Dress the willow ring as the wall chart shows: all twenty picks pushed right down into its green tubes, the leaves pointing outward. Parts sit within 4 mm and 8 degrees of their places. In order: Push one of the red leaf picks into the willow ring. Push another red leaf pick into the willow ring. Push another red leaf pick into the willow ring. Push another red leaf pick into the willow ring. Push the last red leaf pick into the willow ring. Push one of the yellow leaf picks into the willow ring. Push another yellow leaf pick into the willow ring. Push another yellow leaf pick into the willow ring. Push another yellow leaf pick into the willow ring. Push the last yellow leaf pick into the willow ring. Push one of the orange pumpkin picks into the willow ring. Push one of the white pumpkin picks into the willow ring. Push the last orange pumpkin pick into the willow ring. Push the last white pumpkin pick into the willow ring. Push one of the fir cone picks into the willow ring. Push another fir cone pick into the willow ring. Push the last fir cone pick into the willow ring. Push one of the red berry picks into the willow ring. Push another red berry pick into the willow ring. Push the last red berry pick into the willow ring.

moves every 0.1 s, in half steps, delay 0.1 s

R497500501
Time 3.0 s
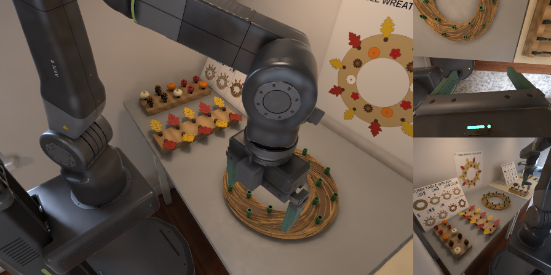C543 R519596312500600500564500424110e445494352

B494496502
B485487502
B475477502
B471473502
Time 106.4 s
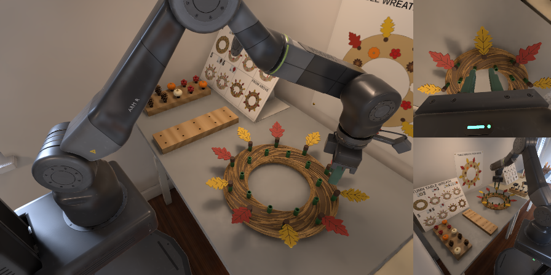C543 R572626357501600501462501407041e487517358

R427490582500482500500
R427500584500482500500
R427502584500484500500
R427500584500484500500
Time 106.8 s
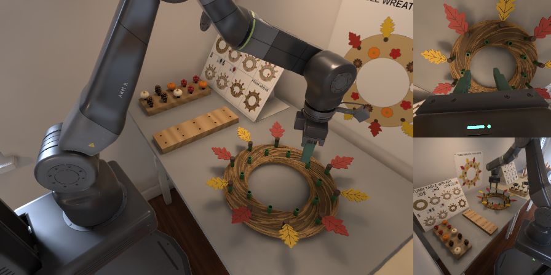C543 R558624372501600500473500404049e476510366

R427500582500484500500
R426500583500484500500
R426500583500482500500
R427500584500482500500
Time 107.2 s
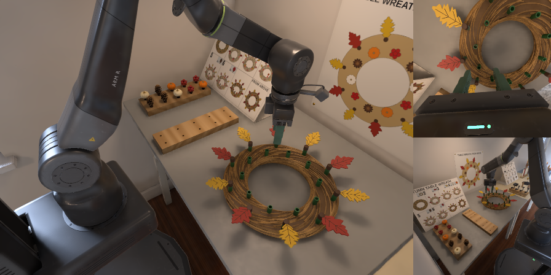C543 R543624390502600500485500401049e466506372

R427500584500484500500
R426500583503484499500
R426500583503484499500
R426500583500484500500
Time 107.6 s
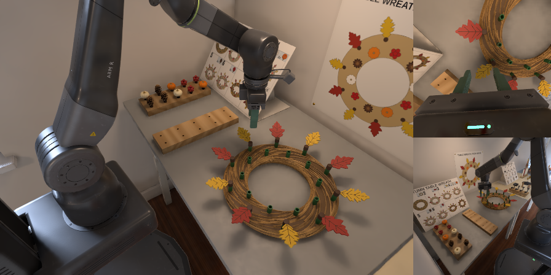C543 R528624408502600501498501400049e457504378

R427502584500482500500
R427502584500482500500
R426502583500484500500
R426502583500484500500
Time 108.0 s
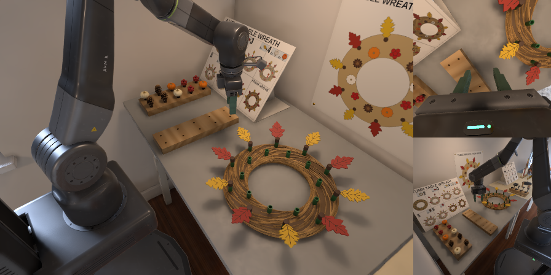C543 R513624426503600500511500401049e449504385

R427500584502482501500
R427500584502482501500
R426502583500484500500
R426502583501484498500
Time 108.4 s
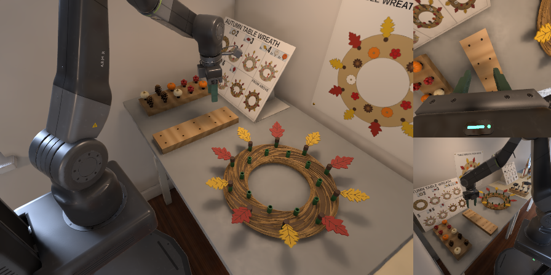C543 R497624444502600501523500403049e442505393

R427502584501484498500
R428500583502484501500
R427502582502482501500
R426502583500482500500
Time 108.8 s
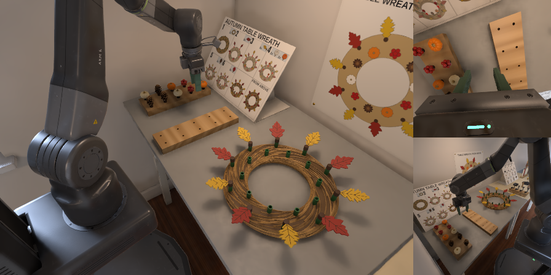C543 R482624462503600501535500406049e436508401

R427502584500484500500
R427504584500484500500
R429508581503484499500
R434524574503484499500
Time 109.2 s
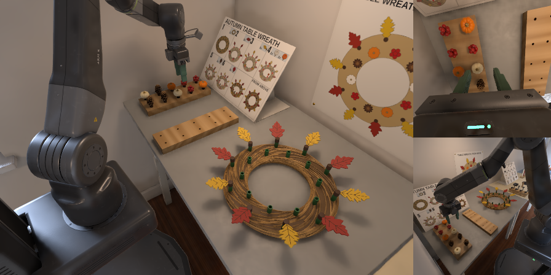C543 R466624480503600502547500412049e429514410

R443538563500486500500
R463542541500492500500
R484536518
R493520503
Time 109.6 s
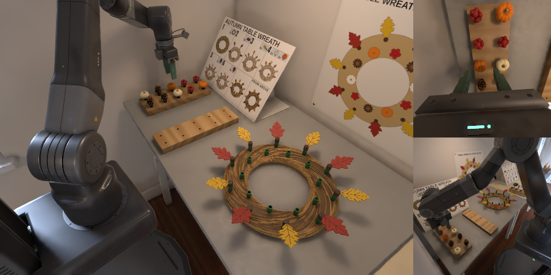C543 R457632491503600502554500416049e426520419

hold
hold
R498502499
hold
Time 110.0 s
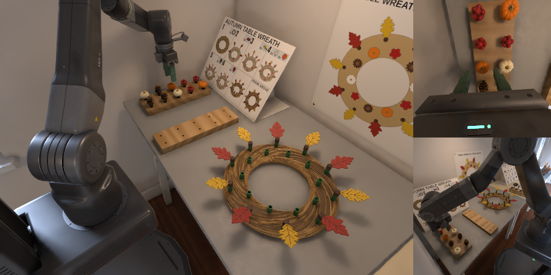C543 R457633491503600503553501415049e426520419

hold
hold
R498502499
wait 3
R493522500500502500500
R491540499500504500500
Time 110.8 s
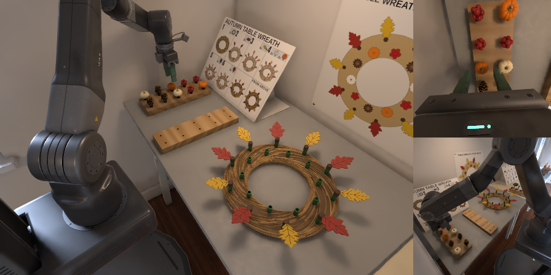C543 R457633491503600503553501415049e426521419

R493550500
R496546500500502500500
R496536500
R497522498
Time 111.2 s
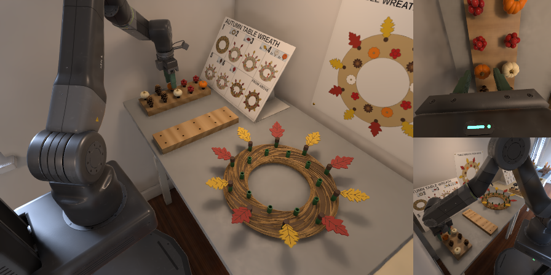C543 R456644491503600502552501414049e426525423

R497512501
hold
hold
R497500501500500500460
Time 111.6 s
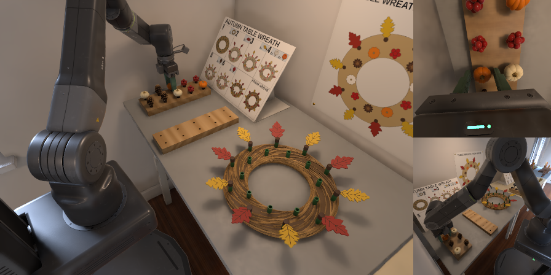C543 R456645491503600503552501414049e426526424

R497500501500500500460
R498502499500500500460
hold
R496502500498500499464
hold
